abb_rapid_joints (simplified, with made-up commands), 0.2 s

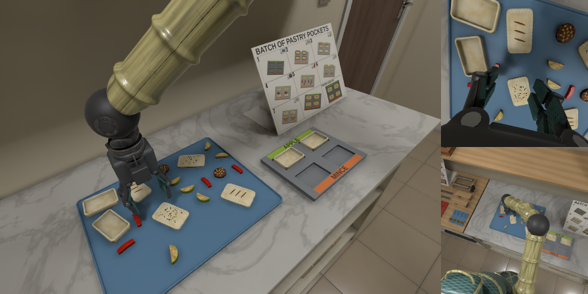R joints 126 -2 42 93 -43 -50 61, 721 140 69, 0 0 -100, -1 -100 0, 68. Torso joints 615. Base. Camera 333 173 499, 64 -41 -65, -57 -82 -6
MoveAbsJ [126.2,-1.9,41.8,92.6,-43.1,-50.2,60.8], v10, fine, tool0;
g_MoveTo 68.3;
Set_torso [615.0];
Set_base [0.0,0.0,0.0];

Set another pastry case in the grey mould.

MoveAbsJ [122.7,-5.0,45.5,86.2,-44.8,-53.4,50.5], v300, fine, tool0;
Set_torso [614.1];
Set_base [0.1,0.0,0.0];
